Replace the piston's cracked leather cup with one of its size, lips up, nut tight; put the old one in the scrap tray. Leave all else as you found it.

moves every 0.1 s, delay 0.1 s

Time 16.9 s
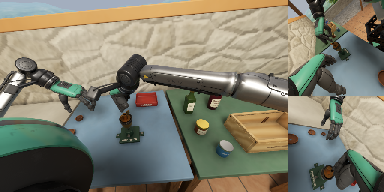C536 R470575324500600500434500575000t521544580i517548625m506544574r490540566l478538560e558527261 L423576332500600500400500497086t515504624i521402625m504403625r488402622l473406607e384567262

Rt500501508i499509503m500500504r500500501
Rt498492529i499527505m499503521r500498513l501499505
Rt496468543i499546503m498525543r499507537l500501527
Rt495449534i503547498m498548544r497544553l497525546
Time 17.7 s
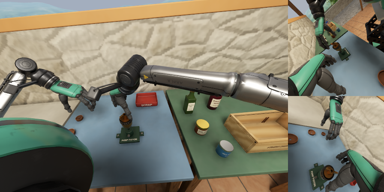C536 R470575324500600500434500575092t515493624i519600626m504600626r488593624l472588609e559527261 L423576332501600500400501497086t515504624i521402625m504403625r488402622l473406607e385567262

Ri502503499l500507496
Rt500501500i501500500m500499500r500503498l499500500
R500503500500496500500t500506501i500495500m500493499r500494499l500492504
R500507500500490500500t500511501i500489500m500488499r500489500l500494503
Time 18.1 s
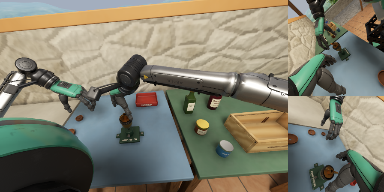C536 R470575324500600501433500574096t515489623i521602625m504606626r488604622l472601604e559527261 L423576332501600500400501497086t515504624i521402625m504403625r488402622l473406607e385567262

R501511500500488500500t500515501m500489500r500488500l501494503
R501513499500491500500t500512500m500488500r500488500l500493502
R500514499500495500500t500511500i500494499m500487500r500488500l500488502
R500513500t500512500i500489500m500488500r500488500
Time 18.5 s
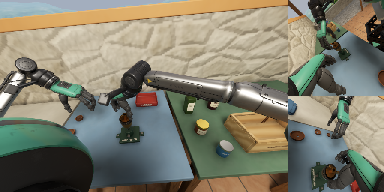C536 R470580324500600501423500564071t515505624i521591625m504591625r488589621l473591608e559532261 L423576332501600500400501497086t515504624i521402625m504403625r488402622l473406607e384567262

R500509500t500512500i500488500m500488500r500488500l500489500
Rt500511500i500488500m500488500r500488500l500488500
Rt500509500i500488500m500488500r500489500l500494500
Rt500499500i500499500m500500501r500497500l500497500
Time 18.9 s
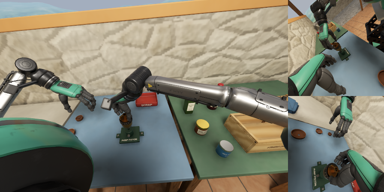C536 R470583324500600501423500563043t515518625i521577625m504575625r488574622l472575609e559534261 L423576332501600500400501497086t515504624i521402625m504403625r488402622l473406607e385567262

Rt500505499i500497500m500499500r500497500l500497500
Rt500502500i500496500m500496500r500496500l500495500
R500500500t500504500i500495500l500495500
Rt500504500i500494500m500495500r500495500l500495500
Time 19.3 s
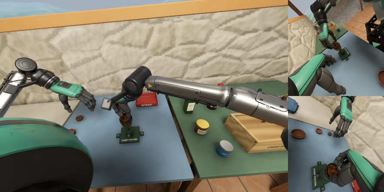C536 R470583324500600501423500563034t515522624i521571626m504571625r488569622l472571609e559534261 L423576332501600500400501497086t515504624i521402625m504403625r488402622l473406607e385567262

Rt500505500i500494500m500495500r500495500l500495500
Rm500495500r500495500l500495500
Rt500504500i500494500m500495500r500495500l500495500
Rt500504500i500494500m500495500r500495500l500495500
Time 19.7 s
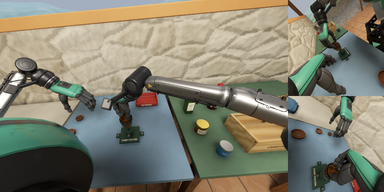C536 R470583324500600501423500563023t515527624i521565626m504565625r488563622l472565609e559534261 L423576332501600500400501497086t515504624i521402625m504403625r488402622l473406607e385567262

Rt500505500i500494500m500495500r500495500l500495500
Rt500505500i500494500m500495500r500495500l501495500
Rt500505500i500494500m500497500r500495500l501495500
Rt500502499i500498499m500499499r500496500l500496500
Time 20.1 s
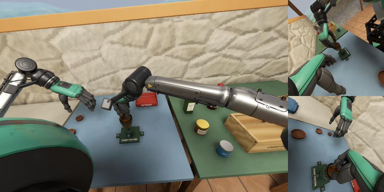C536 R470583324500600501423500563014t515530625i521559626m504560626r488557622l472559609e559534261 L423576332501600500400501497086t515504624i521402625m504403625r488402622l473406607e385567262

Rt501509497i500496498m500497498l500497500
Rt501515495i499493497m500496498
Rt501513496i499494497r500498499
Ri499493498
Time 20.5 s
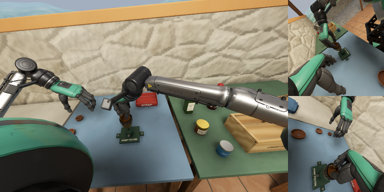C536 R470583324500600501423500563012t516532624i521558625m504560625r488554622l472555609e559534261 L423576332501600500400501497086t515504624i521402625m504403625r488402622l473406607e385567262

Rt500511497m500495498
hold
hold
hold
R500496500
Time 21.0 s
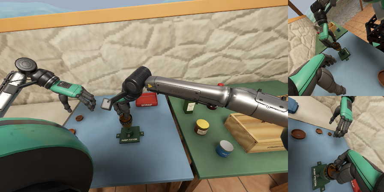C536 R470583324500600501423500563012t516532624i521557626m503559625r488554621l472555609e559534261 L424576332501600500400501497086t515504624i521402625m504403625r488402622l473406607e385567262

R500493500
R500489500
R500486499t499513496
R500485499t499514496i500492497m501495498
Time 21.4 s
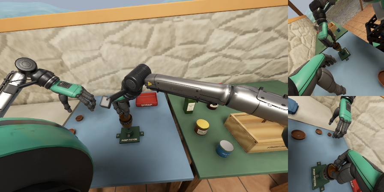C536 R470582324500600501423500563012t516532624i521557626m503559625r488553621l472555609e559533261 L423576332501600500400501497086t515504624i521402625m504403625r488402622l473406607e385567262

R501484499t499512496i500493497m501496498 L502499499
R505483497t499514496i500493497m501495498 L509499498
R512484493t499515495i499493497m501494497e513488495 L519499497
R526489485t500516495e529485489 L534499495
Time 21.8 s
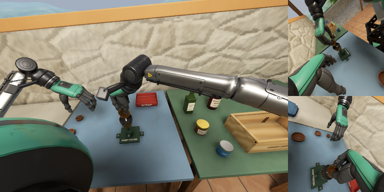C536 R471575324500600501423500564011t515533624i521556625m504560626r488554621l472555609e560530261 L425576331501600500400501497086t515504624i521402625m504403625r488402622l473406607e385567262

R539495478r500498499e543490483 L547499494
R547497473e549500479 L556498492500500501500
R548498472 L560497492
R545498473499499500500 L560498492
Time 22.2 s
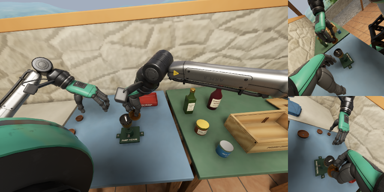C536 R485572315500600501423499564010t515533624i521556625m504560625r487554621l472555609e576526254 L443576329500600500400500497086t515504624i521402625m504403625r488402622l473406607e385566266

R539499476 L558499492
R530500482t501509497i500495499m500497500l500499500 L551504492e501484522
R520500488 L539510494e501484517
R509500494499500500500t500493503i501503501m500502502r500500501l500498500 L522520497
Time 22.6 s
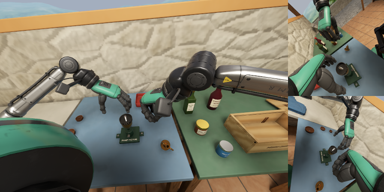C536 R502571306500600501422499563000t515543621i520553624m504554623r488552621l472555609e591528244 L467577325499600500400499497086t515504624i521402625m504403625r488402622l473406607e385560276

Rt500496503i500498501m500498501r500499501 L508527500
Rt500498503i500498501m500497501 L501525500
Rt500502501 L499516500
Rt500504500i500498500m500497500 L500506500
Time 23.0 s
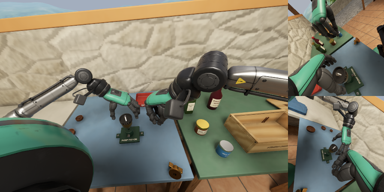C536 R504571304500600501422499563000t515539624i521553625m504553625r488551622l472553609e594528242 L473586324500600500400500497086t515504624i521402625m504403625r488402622l473406607e385558276

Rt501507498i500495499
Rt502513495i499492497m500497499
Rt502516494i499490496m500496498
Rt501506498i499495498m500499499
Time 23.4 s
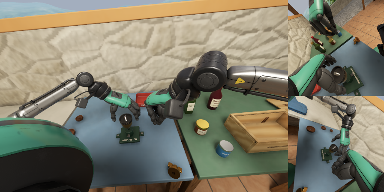C536 R504571304500600500422500563000t515542624i521551626m504551625r488551622l472553609e593528242 L473588324500600500400500497086t515504624i521402625m504403625r488402622l473406607e385559276

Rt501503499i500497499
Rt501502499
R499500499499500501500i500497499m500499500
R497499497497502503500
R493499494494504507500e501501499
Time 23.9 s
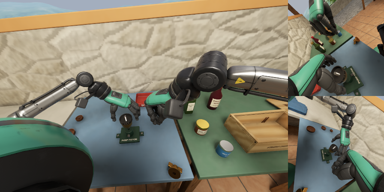C536 R504571304499600500422500563000t514542624i521551626m504550625r488551622l472553609e593528242 L473588324500600500400500497086t515504624i521402625m504403625r488402622l473406607e385559276

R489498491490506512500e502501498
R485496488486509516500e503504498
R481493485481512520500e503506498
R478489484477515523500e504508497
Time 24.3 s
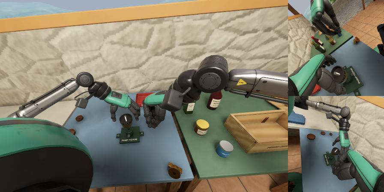C536 R500571301486599490427497568000t514542624i521551626m504550625r488551622l472553609e594529241 L473588324500600500400500497086t515504624i521402625m504403625r488402622l473406607e385559276

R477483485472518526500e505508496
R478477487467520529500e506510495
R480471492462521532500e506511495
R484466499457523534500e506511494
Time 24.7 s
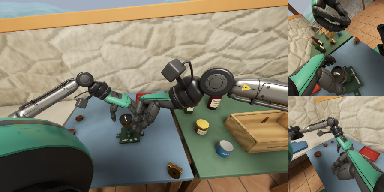C536 R488562293443572461449505586000t515542624i521551626m504550625r488551622l472553609e596533240 L473588324500600500400500497086t515504624i521402625m504403625r488402622l473406607e385559276

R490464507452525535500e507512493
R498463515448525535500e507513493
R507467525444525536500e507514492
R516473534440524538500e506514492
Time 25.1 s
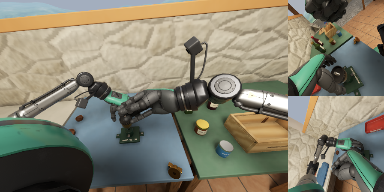C536 R482544295407502462468545583000t515542624i521551626m504550625r488551622l472553609e599537237 L473588324500600500400500497086t515504624i521402625m504403625r488402622l473406607e385559276

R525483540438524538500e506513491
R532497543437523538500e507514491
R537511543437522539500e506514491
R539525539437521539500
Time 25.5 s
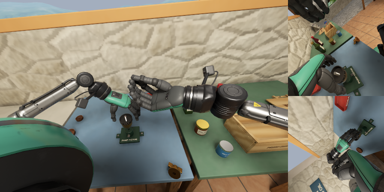C536 R493535314422442524452580536000t515542624i521551626m504550625r488551622l472553609e602543233 L473588324500600500400500497086t515504624i521402625m504403625r488402622l473406607e385559276

R540537532438521539500
R537547523439520538500
R533554514442520536500
R528557504445519534500
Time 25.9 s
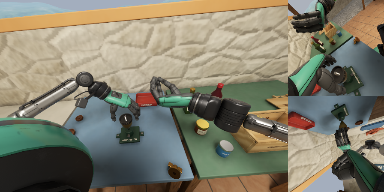C536 R511551331471466590414550492000t515542624i521551626m504550625r488551622l472553609e604548229 L473588324500600500400500497086t515504624i521402625m504403625r488402622l473406607e385559276

R523556495449519532500
R518552488453518529500
R512548482457516526500
R508541480462515523500
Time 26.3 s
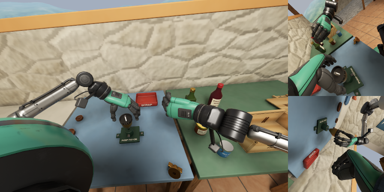C536 R523577330499534594400498499000t515542624i521551626m504550625r488551622l472553609e606551225 L473588324500600500400500497086t515504624i521402625m504403625r488402622l473406607e385559276

R504534479467513519500
R502527481473511515500
R501520484479509511500
R500513487484506508500
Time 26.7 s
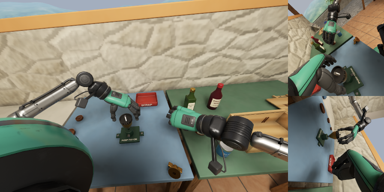C536 R525595320498575566407475526000t515542624i521551626m504550625r488551622l472553609e607554223 L473588324500600500400500497086t515504624i521402625m504403625r488402622l473406607e385559276

R500507492490504505500
R500503497
hold
hold
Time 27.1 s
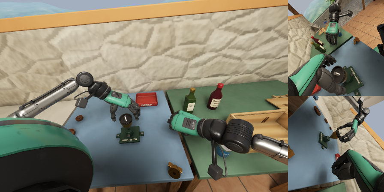C536 R525599315496584554411472536000t515542624i521551626m504550625r488551622l472553609e607555222 L473588324500600500400500497086t515504624i521402625m504403625r488402622l473406607e385559276

R499499496496499501500t500502499i500499499m500501500r500501500l500501500
R499500490490499503500t500490502i500510502m499512502r499510502l497511503
R499500484483498506500t500473502i501530503m500524502r499528502l498525503
R498500478477497508500t500464500i500532500m500533500r500531500l500534499
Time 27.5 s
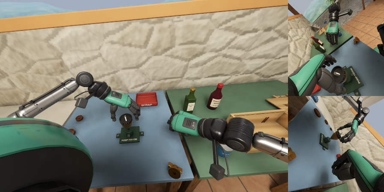C536 R524599313494588548411473537000t514541624i522553626m504553625r487553622l472556610e607553222 L473588324500600500400500497086t515504624i521402625m504403625r488402622l473406607e385559276

R497501473472496509500t501472499i499523498m501524499l502522498
R496501469469496510500i499513497m500515499l502511498
R495501468467496511500m500507499r500508499l501507498
R495503469468495511500t500499500
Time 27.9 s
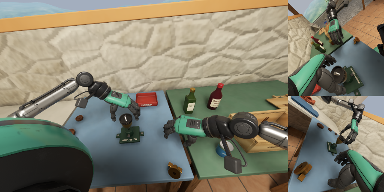C536 R523600301480597511412477542063t515507625i521585626m504585626r487583622l472586610e607552223 L473588324500600500400500497086t515504624i521402625m504403625r488402622l473406607e385559276

R496507474472496509500
R497512480478497507500
R498516488487498504500
R500516496e498505501
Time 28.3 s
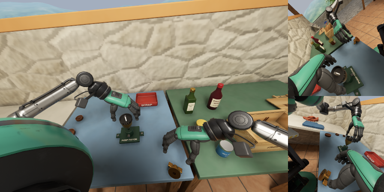C536 R521603288467590471413483545068t515505624i521588626m504588625r487589622l472591609e605557224 L473588324500600500400500497086t515504624i521402625m504403625r488402622l473406607e385559276

R500510499
R500503500
hold
hold
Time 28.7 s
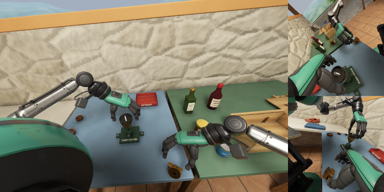C536 R520607286466588467412484545068t515505624i521588626m504588625r487589622l472591609e604559225 L473588324500600500400500497086t515504624i521402625m504403625r488402622l473406607e385559276

R501506500
R503513499500501500500
R503516498
R503516498
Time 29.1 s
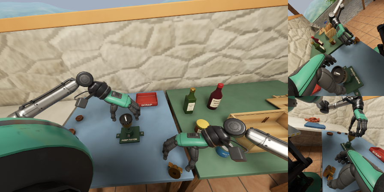C536 R521611286466588467413484546068t515505624i521588626m504588625r487589622l472591609e604560224 L473588324500600500400500497086t515504624i521402625m504403625r488402622l473406607e385559276

R501513498
R499509498
R498507498
R497506497
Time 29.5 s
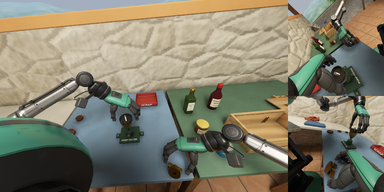C536 R521616285466588467413484546068t515505624i521588626m504588625r487589622l472591609e604563223 L473588324500600500400500497086t515504624i521402625m504403625r488402622l473406607e385559276

R498504498
hold
hold
Rt499506500i500495500m500494500r500494500l500494501 L500500500
Rt499511500i500490500m500489500r500489500l500489501
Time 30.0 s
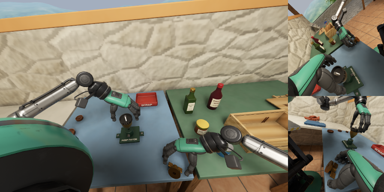C536 R521617285466588467413484546068t516505624i521588626m504588625r487589622l472591609e603563223 L473588324500600500400500497086t515504624i521402625m504403625r488402622l473406607e385559276

Rt499512500i500489500m500488500r500488500l500488500
Rt499511500i500489500m500489500r500489500l500490499
Rt499500500i500500499m500501500r500495500l500497499
Rt500507499i500498499m500500499l500499500
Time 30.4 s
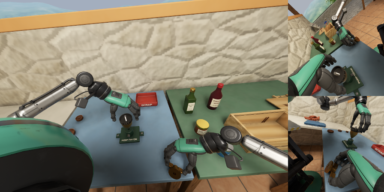C536 R521617285466588467413484546050t516513625i521578626m504578626r487575622l472576609e603563223 L473588324500600500400500497086t515504624i521402625m504403625r488402622l473406607e385559276

Rt500515498i500495499m500498499
Rt501520497i500490499m500494499
hold
Rt500517497i499489499m500491499r500496500l500496500
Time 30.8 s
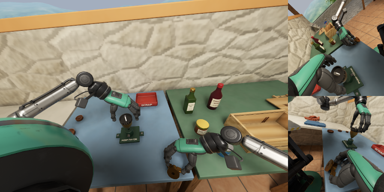C536 R521617285466588467413484546044t516519624i521577625m504579625r487574622l472576609e603563223 L473588324500600500400500497086t515504624i521402625m504403625r488402622l473406607e385559276

Ri499488498m500489498
Rt500516497i499487498l500496500
Rt500517497r500498500
Rt500509498i500494499m500495499r500499500l501500500
R501500500t500501500i500501500m500501500r500501500l500501500
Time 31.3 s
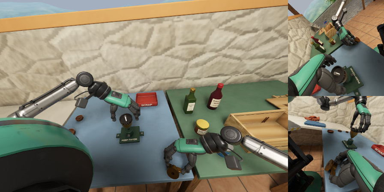C536 R520617285466588467413484546043t516520624i521577625m503579626r487570622l472572609e603564223 L473588324500600500400500497086t515504624i521402625m504403625r488402622l473406607e385559276

Rt500499500r500503500l500502500
R500499500t500498500i500502500m500502500r500504500l500503500
Rt500498500i500502500m500503500r500504500l500504500
R500498500t500497500i500503500m500504500r500503500l500504500
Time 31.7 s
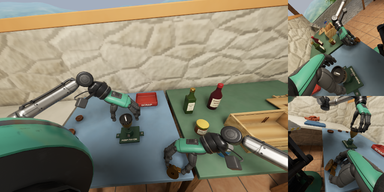C536 R521617285466588467413484546046t517518624i521578625m504580626r487573622l472574609e603563223 L473588324500600500400500497086t515504624i521402625m504403625r488402622l473406607e385559276

R499499499502500498500t499490500i500508500m500508500r500512500l500513500
R497499498505499494500t499490500m500506499r500513500l500513500
R495500497507497491500t499492500m500503499
R494501496508496491500t499496500i500502500e502486506
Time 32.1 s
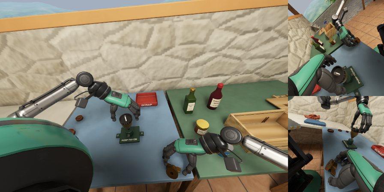C536 R520617285470590470412486545061t516510624i521585625m503587626r487583622l472587610e604562223 L473588324500600500400500497086t515504624i521402625m504403625r488402622l473406607e385559276

R495502497506497493500
hold
R500501499
R500501500500500500500
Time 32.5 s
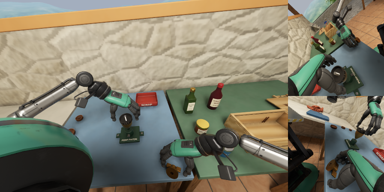C536 R519617284480595476409491541066t515507624i521587625m503587625r487588622l472590609e604558225 L473587324500600500400500497086t515504624i521402625m504403625r488402622l473406607e385559276

hold
Rt499499500
hold
R499500499500500498500
R498499500499500495500
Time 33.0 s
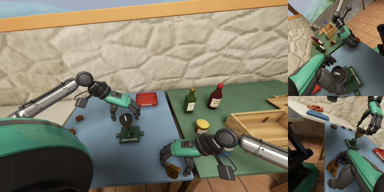C536 R519617284481595476409492541066t516507624i521587625m503587625r487588622l472590609e604558225 L473587324500600500400500497086t515504624i521402625m504403625r488402622l473406607e385559276

R496498501498500493500
R496498501497500492500
R497499500498500493500
hold
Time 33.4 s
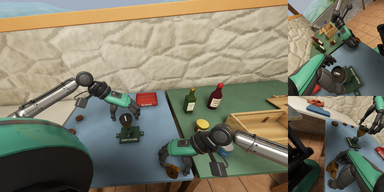C536 R518617284490596474409501541066t515506624i521587625m503587625r487588622l472590609e602554230 L473587324500600500400500497086t515504624i521402625m504403625r488402622l473406607e385559276

hold
R500500500
Rr501500500
Rt500506500i500495500m501494500r500494500l500496500
Rt500512500i500489500m501489500r500489500l500490500
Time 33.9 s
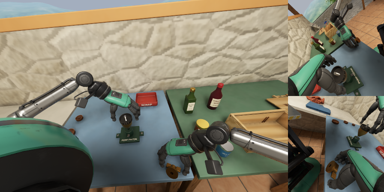C536 R518617284493596473409504541066t515506624i521587625m503587625r487588622l472590609e602553231 L473587324500600500400500497086t515504624i521402625m504403625r488402622l473406607e385559276

Rt500512500i500488500m500488500r500488500l500489500
Rt500502500i500499500m499500500r500495500l500495500
Rt501507500i500500499m500501500r500499500l500499500
Rt501515498i500496499m500499499
